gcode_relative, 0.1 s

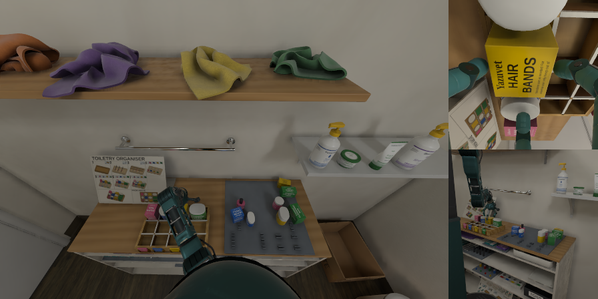R 433 310 104, -5 28 -96, -93 32 15, 80, tips 0 -50 152, 40 23 153, -42 24 152. Base. Head 8 44. Camera 111 12 884, 71 10 -69, 14 -99 0

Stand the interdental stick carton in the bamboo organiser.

G91 G1 X0.0 Y0.1 Z10.9 A0.0 B0.0 C0.0 S80.3
